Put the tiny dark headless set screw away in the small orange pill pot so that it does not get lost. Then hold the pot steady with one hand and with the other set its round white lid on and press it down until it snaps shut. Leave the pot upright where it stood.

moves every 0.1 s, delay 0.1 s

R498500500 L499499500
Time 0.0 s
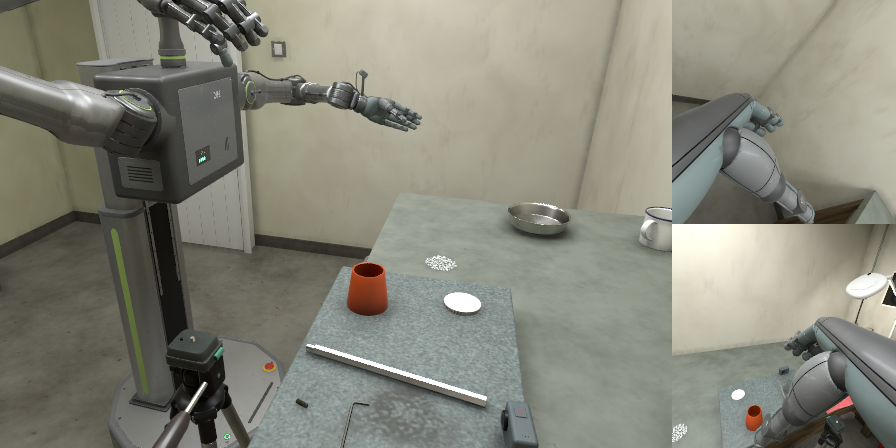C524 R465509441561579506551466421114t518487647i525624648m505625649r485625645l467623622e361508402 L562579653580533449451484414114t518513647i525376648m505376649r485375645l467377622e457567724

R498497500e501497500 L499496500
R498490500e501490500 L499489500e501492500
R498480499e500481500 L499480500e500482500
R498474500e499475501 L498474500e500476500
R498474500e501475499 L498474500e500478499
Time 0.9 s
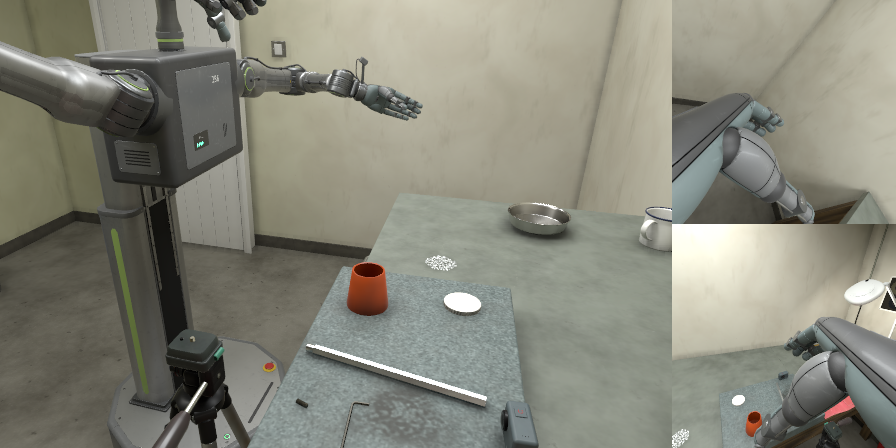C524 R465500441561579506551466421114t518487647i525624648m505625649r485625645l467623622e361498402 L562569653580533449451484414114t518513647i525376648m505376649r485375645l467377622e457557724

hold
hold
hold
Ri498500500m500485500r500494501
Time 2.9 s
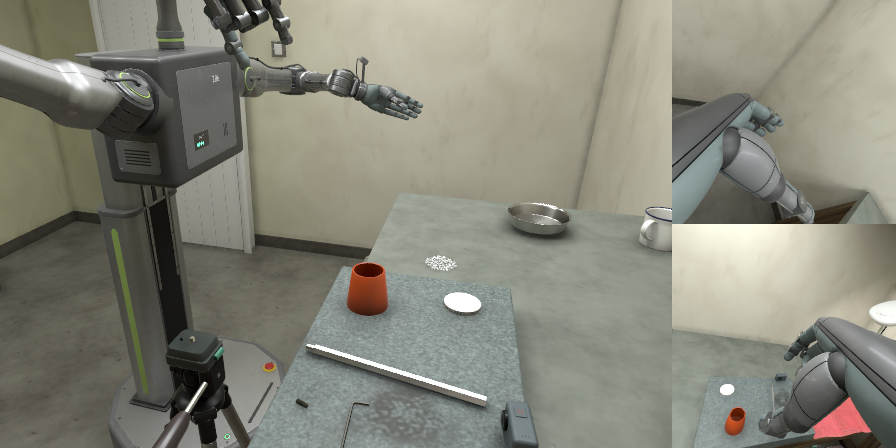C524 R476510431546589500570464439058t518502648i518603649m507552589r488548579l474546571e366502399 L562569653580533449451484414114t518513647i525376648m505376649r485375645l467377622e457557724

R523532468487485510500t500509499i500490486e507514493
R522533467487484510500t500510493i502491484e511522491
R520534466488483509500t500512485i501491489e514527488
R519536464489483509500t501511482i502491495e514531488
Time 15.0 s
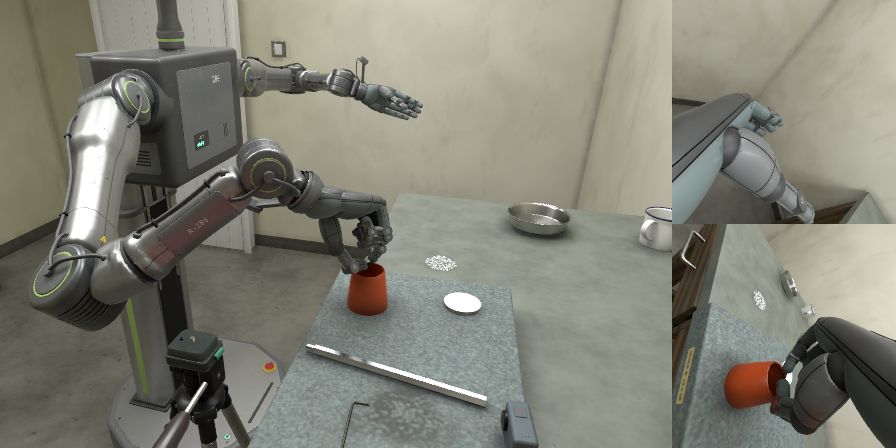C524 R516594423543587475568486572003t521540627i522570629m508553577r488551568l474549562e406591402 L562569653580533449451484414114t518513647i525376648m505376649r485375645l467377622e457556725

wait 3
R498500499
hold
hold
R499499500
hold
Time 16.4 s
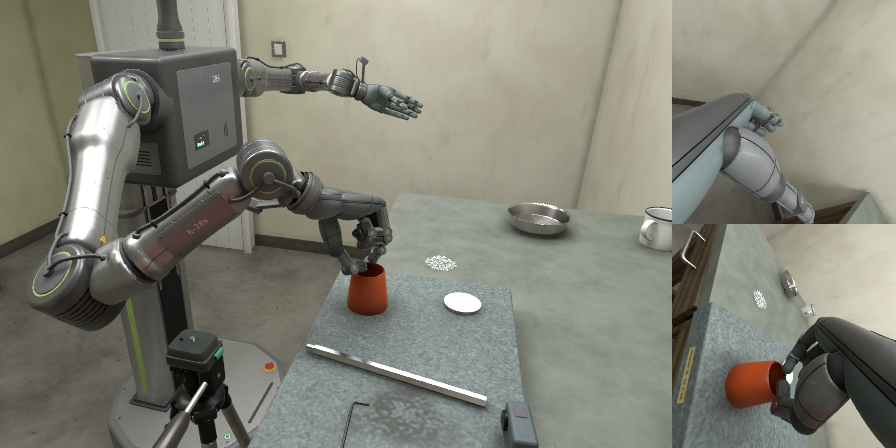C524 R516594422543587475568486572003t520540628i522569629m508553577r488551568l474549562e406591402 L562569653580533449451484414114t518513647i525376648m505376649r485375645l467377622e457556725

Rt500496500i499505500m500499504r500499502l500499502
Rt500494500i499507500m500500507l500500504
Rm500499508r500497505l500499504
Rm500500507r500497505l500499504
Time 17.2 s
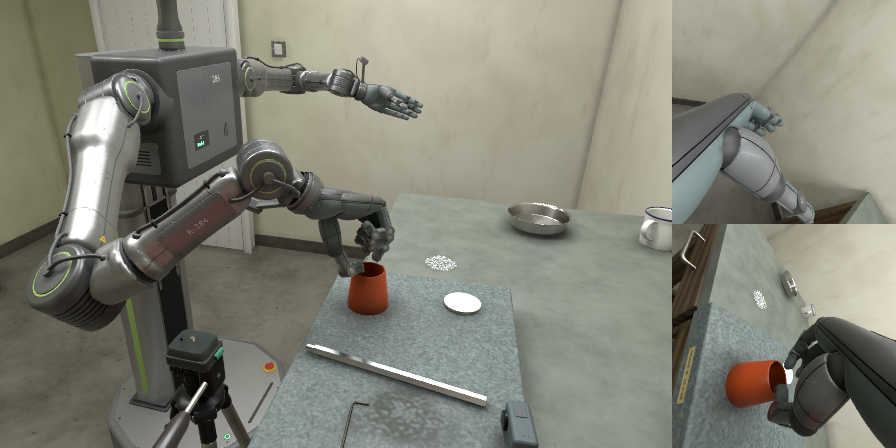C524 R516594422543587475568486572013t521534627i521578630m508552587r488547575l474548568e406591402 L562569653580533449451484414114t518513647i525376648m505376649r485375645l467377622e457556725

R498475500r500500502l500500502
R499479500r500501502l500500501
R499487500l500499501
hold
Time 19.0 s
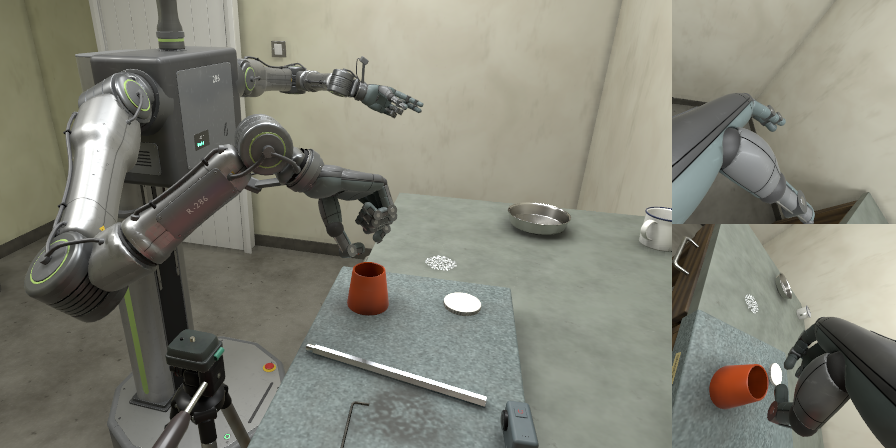C524 R516585423543587475568486572013t521534627i521578630m508552588r488548579l475546571e408585400 L562569653580533449451484414114t518513647i528376648m508376649r488453583l475454573e457556725

Rt500478519i500526519m498517541
Rt501466519i505539516m499543556
Rt498465510i505531506m501568546
Rt498476501i506516500m501550522
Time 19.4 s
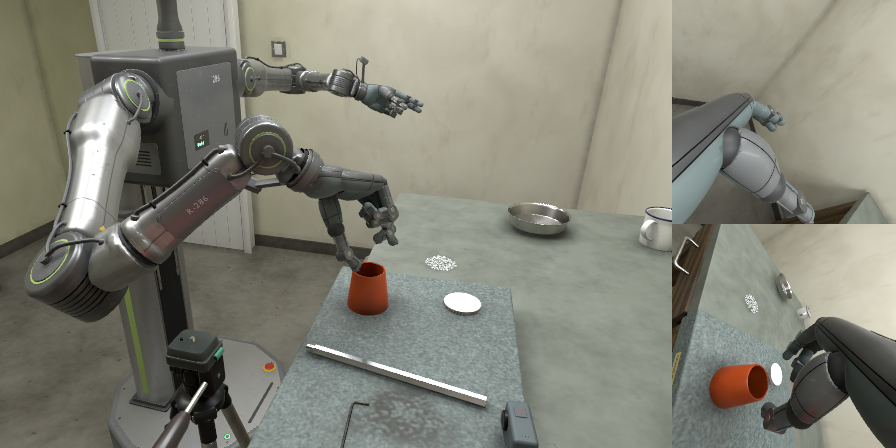C524 R516585422543587475568486572070t521506649i522613650m506577638r488548579l475546571e408585400 L562569653580533449451484414114t518513647i528376648m508376649r488452579l474453571e457556725

Rt497488498i504507498m501530503
Rt498494498i503504499m501513499
hold
Rt500498500m500505500
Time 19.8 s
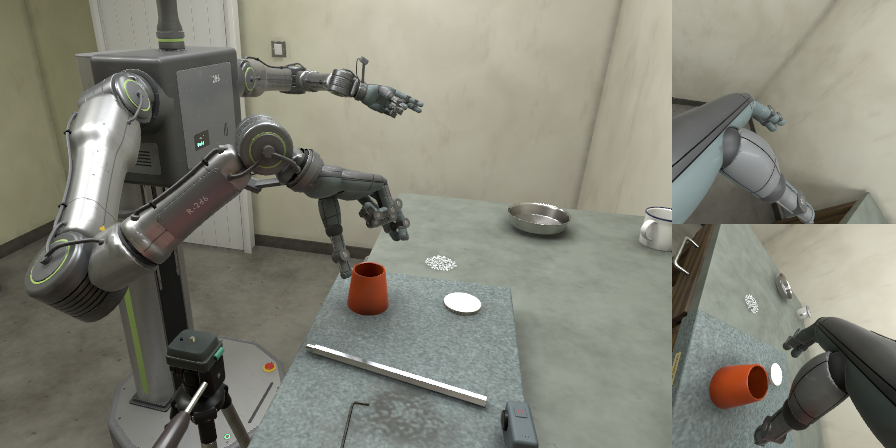C524 R516585423543587475568486572114t518489647i528624648m507622649r488548579l475546571e408585400 L562569653580533449451484414114t518513647i528376648m508376649r488452579l474453571e457556725

Rt500499500
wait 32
R495500502498498500500t500508501i500494501m500496500
R492501505495496500500t500511501i500490501m500492500
R488502508492494500500t500513501i500488501m500490501
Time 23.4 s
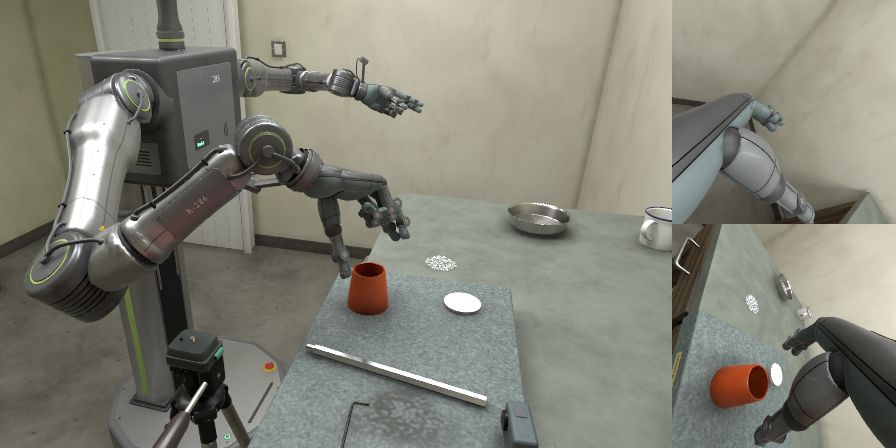C524 R516586423543587475568487572112t518491648i528621649m507623649r488548579l475546571e408585400 L562569653580533449451484414114t518513647i528376648m508376649r488452579l474453571e457556725

R486504511490493500500t500512500i500489500m500489500
R487508510490492500500t500506500i500490500m500489500
R489514508491493500500t500505500i500496500m500489500
R495519503494495500500t500504500i500496500m500495500
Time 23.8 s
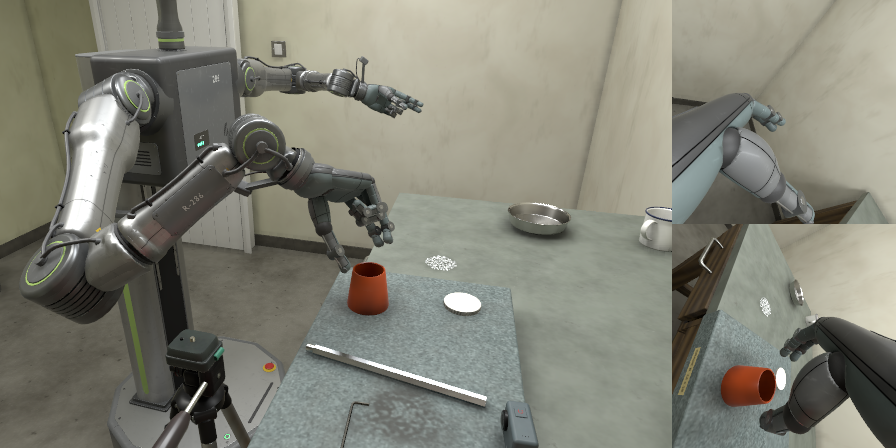C524 R512587426546583469561496579085t518504648i528606649m507609649r488548579l475546571e407586400 L562569653580533449451484414114t518513647i528376648m508376649r488452579l474453571e457556725

R500521500496497500500t500502500i501500500m501500500
R504522497t500507500i500497500m500499500r500500499l500500499
R505522495t500501500i500499500r499500500l500500501
R506520495t500503500r499500500l501500500
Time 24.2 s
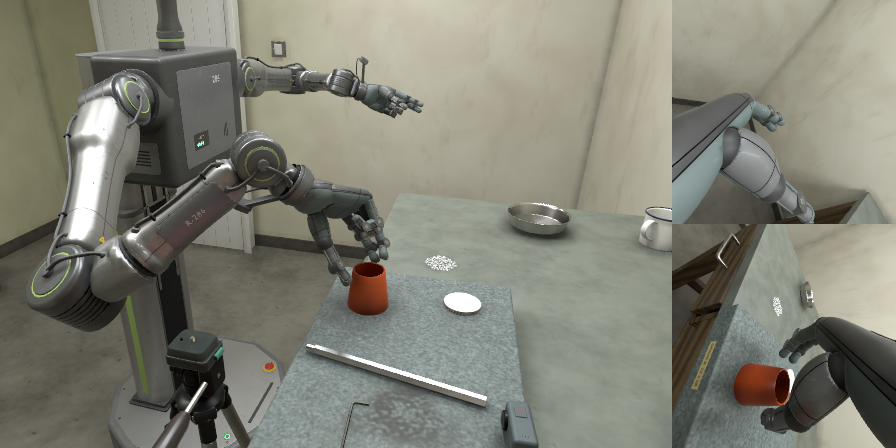C524 R512595426547582466559500581078t518509648i528604649m507606649r488548578l475546570e406592402 L562569653580533449451484414114t518513647i528376648m508376649r488452579l474453571e457556725

R505517496t500498500r500500501l500500501
R503511497m500499500
hold
hold
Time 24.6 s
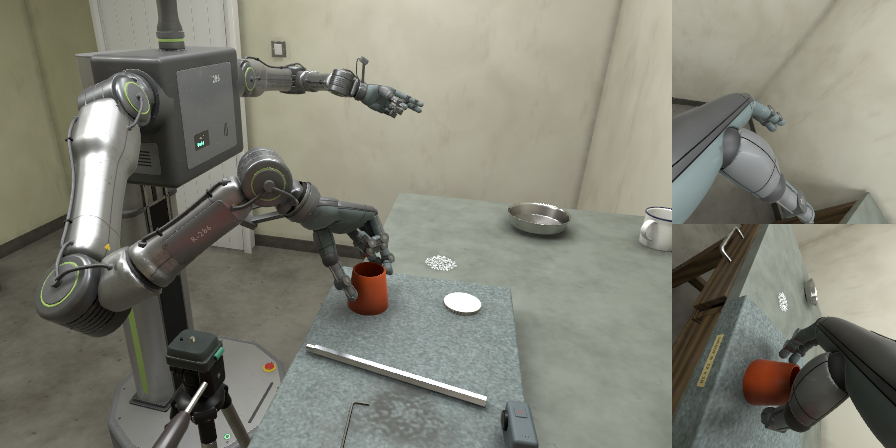C524 R514600424547582467558500581077t518509648i528604649m507604649r488548579l474546571e406597405 L562569653580533449451484414114t518513647i528376648m508376649r488452579l474453571e457556725

hold
Rt500502500i500499500m500498500
Rt500505500i500496500m500495500
hold
Rt500505500i500496500m500495500
Rt500504500i500496500m500495500
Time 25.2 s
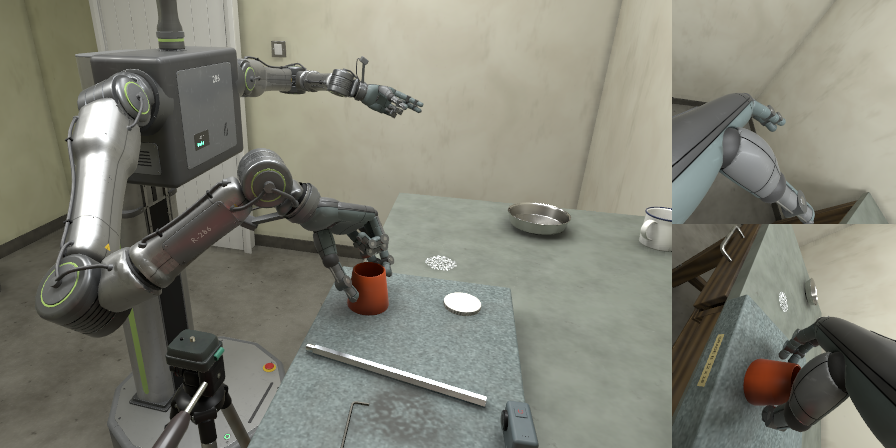C524 R514601424547582466558500581070t518512648i528601649m507600649r488548579l474546571e406597405 L562569653580533449451484414114t518513647i528376648m508376649r488452579l474453571e457556725

Rt500504500i500496500m500495500
Rt499504500i500495500m500495500
Rt499504500i500495500m500495500
Rt500504500i500495500m500495500
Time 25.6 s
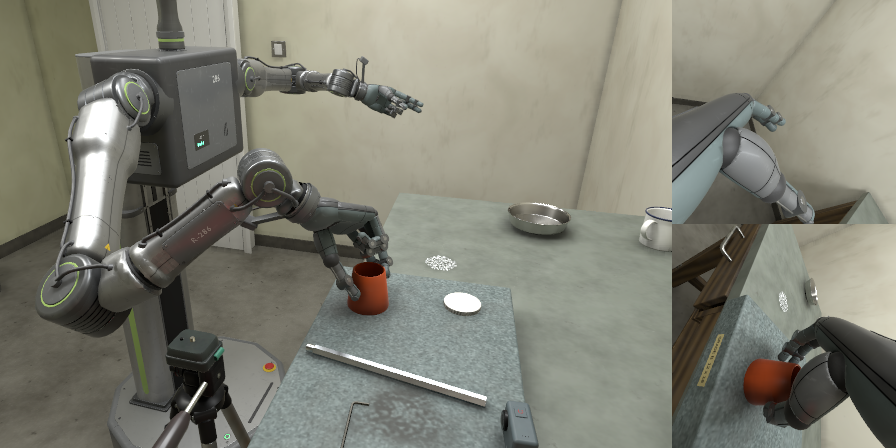C524 R514600424547582466558500581061t518516648i528596649m507594649r488548579l474546571e406597405 L562569653580533449451484414114t518513647i528376648m508376649r488452579l474453571e457556725

Rt500499500i500495500m500499500
Rt501500500i500499500
Rt500505499i500499499m500498499r500500499l501500499
Rt501511499i500498499m500496499r500500496l501500497
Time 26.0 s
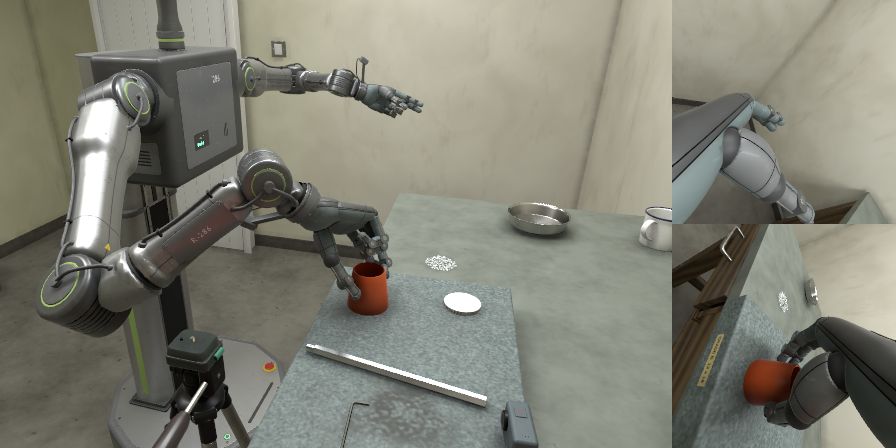C524 R514600424547582466558500581058t518516648i528592649m507591649r488548579l474546571e406597405 L562569653580533449451484414114t518513647i528376648m508376649r488452579l474453571e457556725

Rt500512499i500496500m500495499
Ri500495500r500500496l501500497
Ri499494500m500493499r500500496l501501497
R499498500t500510499l501501497
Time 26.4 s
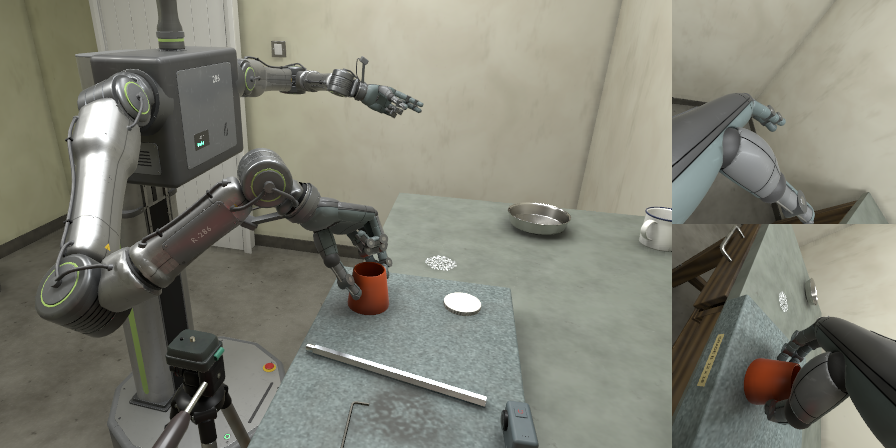C524 R514600424547582466558500581055t518519648i528593649m507591649r488548575l475547568e406597405 L562569653580533449451484414114t518513647i528376648m508376649r488452579l474453571e457556725

R499496500r500500497l500501497
R499493500r500501497l500500497
R499487501
R500481504r500501497l500501497
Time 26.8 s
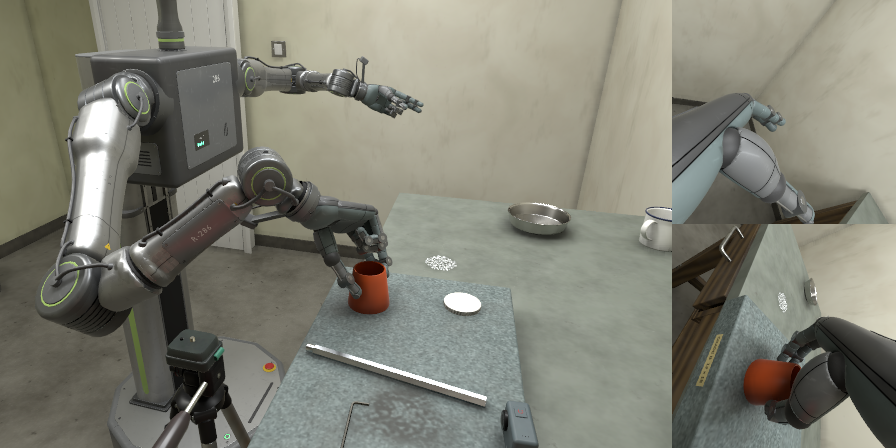C524 R514600424547582466558500581055t518519648i528592649m507591649r488548571l475548564e406596405 L562569653580533449451484414114t518513647i528376648m508376649r488452579l474453571e457556725

R506478518
R513479534i500495499r499501497
R520486550
R523492559r499502499l500501499
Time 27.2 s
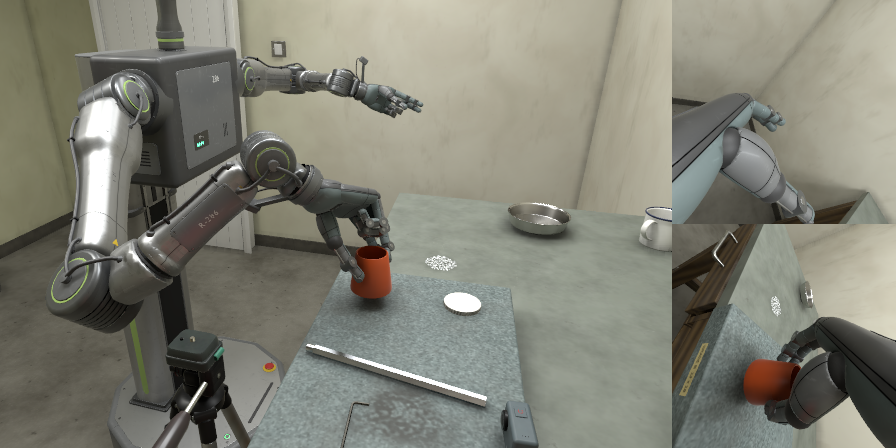C524 R516593429547582467558500581055t518519648i528592649m507591649r488549568l474549561e413596406 L562569653580533449451484414114t518513647i528376648m508376649r488452579l474453571e457557725

R525497564
R524498565
R524499565t500511499r500501499
R523501563
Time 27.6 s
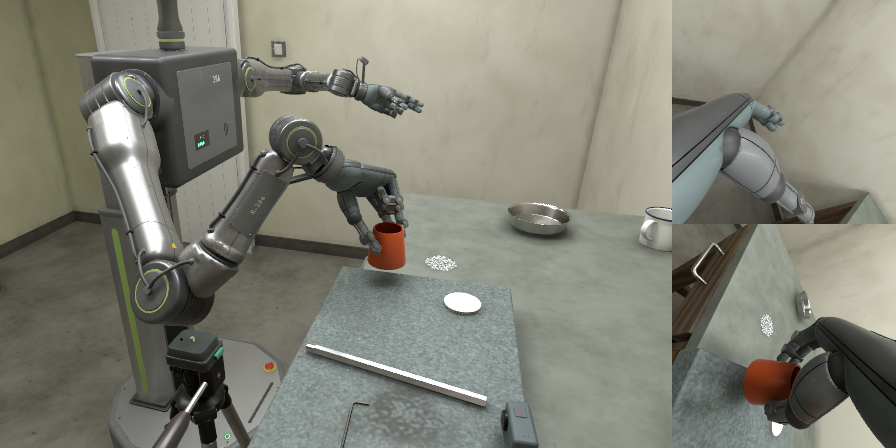C524 R525592450547582466559500581055t518518648i528592649m507591649r488550567l474550561e435607424 L562569653580533449452484414114t518513647i528376648m508376649r488452579l474453571e457557724

R520512553
R515525540
R508537523
R502541509500499500500
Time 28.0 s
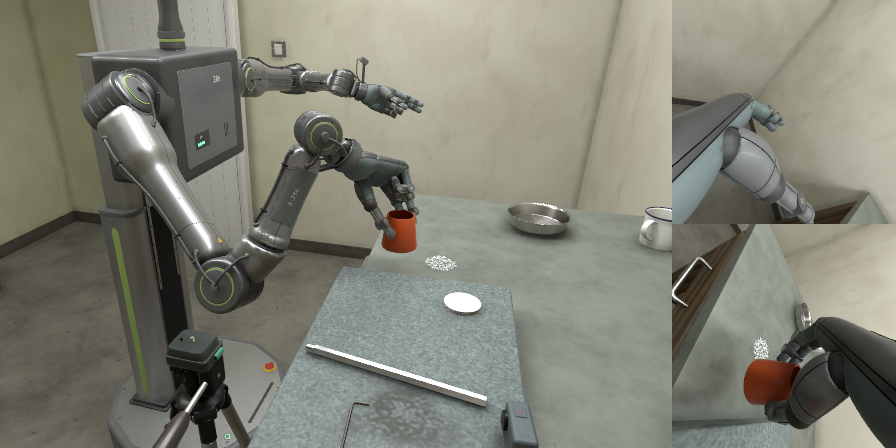C524 R532594468547582466558500581055t518518648i528592649m507590649r488551567l474550560e450617450 L562569653580533449452484414114t518513647i528376648m508376649r488452579l474453571e457556725

R499539501
R498533499
R499525500
R499517500
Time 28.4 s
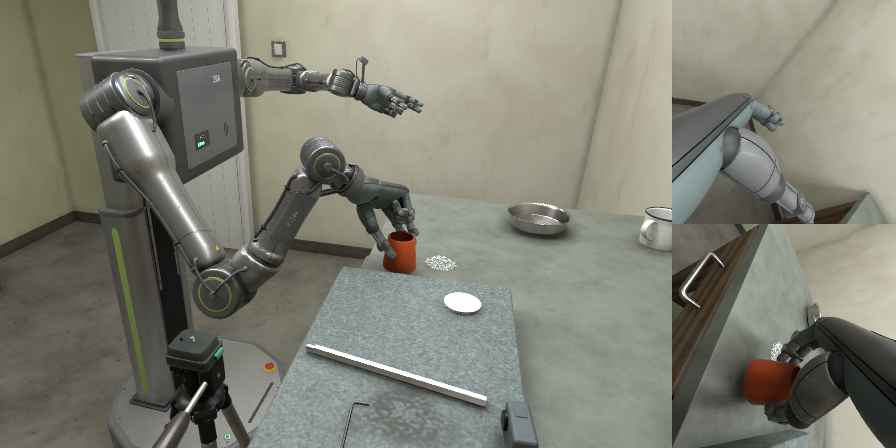C524 R533609472547582467558500582055t518518648i528592649m507590649r488551567l474550560e444626459 L562569653580533449451484414114t518513647i528376648m508376649r488452579l474453571e457556725

R499509499
hold
hold
hold
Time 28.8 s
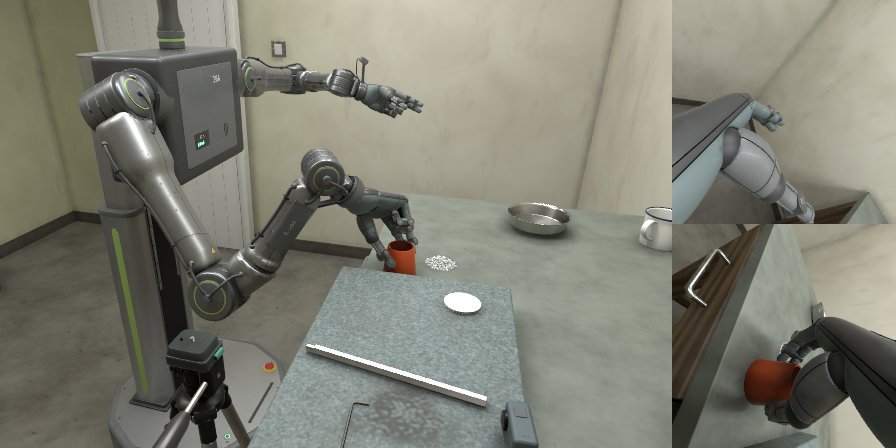C524 R533613472547582467558500582055t517518648i528592649m507590649r488551567l474550560e441629461 L562569653580533449451484414114t518513647i528376648m508376649r488452579l474453571e457556725

R499500499t501509499i500496500m500496499 L501500490502503500500t500498501i500504501m500502500
R499499500t500503500i500499500m500498500 L503501480505506500500t500495501i500508501m500505500
Rt500499500i500501500m500501500 L506502465508510500500t500492501i500510500m500508500
L508503454511513500500t500490501i500510500m500510500
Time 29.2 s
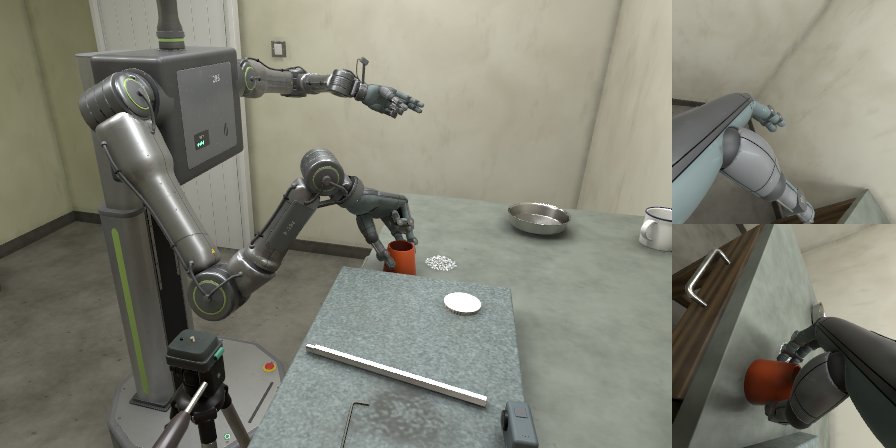C524 R533613472547582467558500582055t517518648i528592649m507591649r488551567l474550560e441629461 L563569651578534447449486415114t518511647i528380649m508377649r488452579l474453571e459561723

Rt500499500i500501500m500501500 L509504444512515500500t500490500i500504500m500511500
R498498499i500501500m500501500 L508504439513516500500t500493500i500504500m500505500
R496491500t500497500i500503500m500503500 L506504436514516500500i500503500m500505500
R494481502t501494500i500507500m500508500r500499502l500498502 L503504435514516500500t500502498
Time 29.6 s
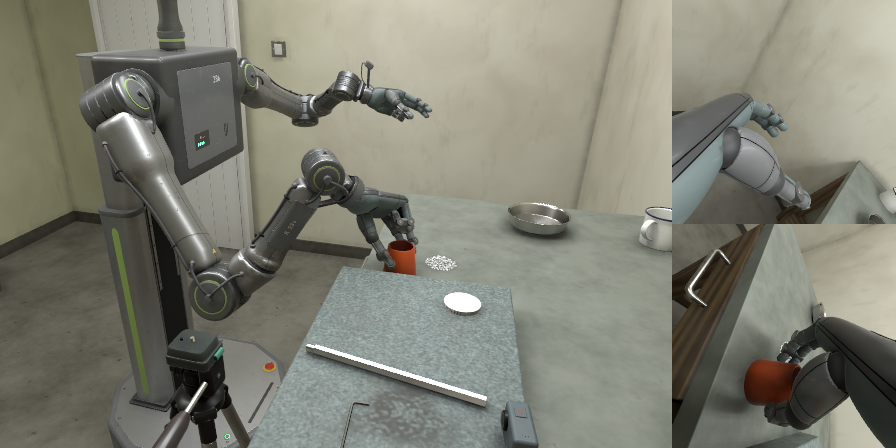C524 R533613472547582467558500582059t517516648i528593649m507592649r488551567l474550560e441629462 L565571634569542441436497423091t518498650i528389649m507389649r488452579l474453571e471587709

R492470504t501491500i500510500m500511500r500499504l500499504 L501503434514516500500t500500499
R491463505501501500500t501490500i500511500m500512500r500496506l501497505 L500503433514516500500t500498500i500501500
R494462499503503502500t500492500i500509500m500509500r500498507l501499506 L498502433514516500500t500492501i500503500m500503500r500500498l500500499
R500464489507506505500i500505500r500500505 L497502433513516500500t500498500i500501500m500501500r499500500l501500500
